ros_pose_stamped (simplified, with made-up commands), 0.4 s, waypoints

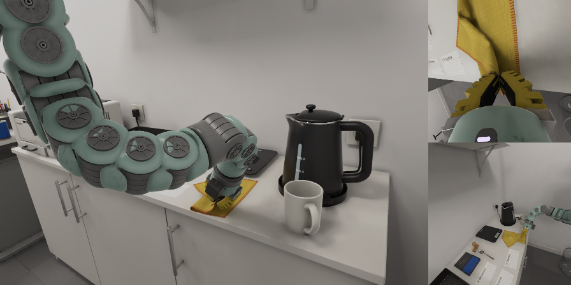R 528 -91 41, 23 45 -86, -1 -89 -46, 0. Camera 69 -407 380, 78 54 -32, 55 -83 -7
pose: {position: {x: 0.5281, y: -0.0907, z: 0.0414}, orientation: {x: -0.965, y: 0.033, z: -0.112, w: 0.235}}
gripper: {position: 0.0004}

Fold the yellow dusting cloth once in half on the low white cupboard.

pose: {position: {x: 0.5315, y: -0.0964, z: 0.0307}, orientation: {x: -0.954, y: 0.033, z: -0.112, w: 0.277}}
gripper: {position: 0.0000}
